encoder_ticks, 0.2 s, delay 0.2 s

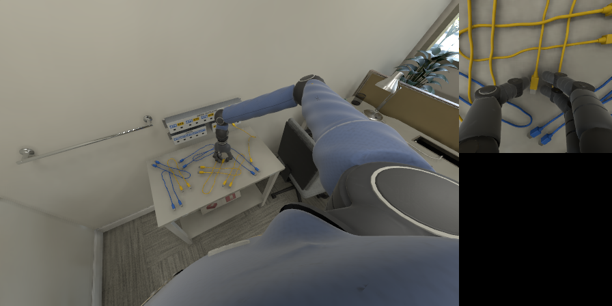R joints 76 42 -109 91 -62 -9 89, 726 -292 22, -3 3 -100, 66 75 0, 19, tips 0 -22 176, 15 21 178, -15 20 178. Torso joints 881. Base. Head -27 51. Camera 124 -41 910, 56 -28 -78, -45 -89 0
2912,2530,808,3088,1347,1944,3064,19,0,-22,176,15,21,178,-15,20,178,881,0,0,2048,1742,2628

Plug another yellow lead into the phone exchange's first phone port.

2915,2534,812,3093,1342,1947,3065,23,0,-24,177,15,21,178,-15,22,178,880,0,0,2048,1742,2628
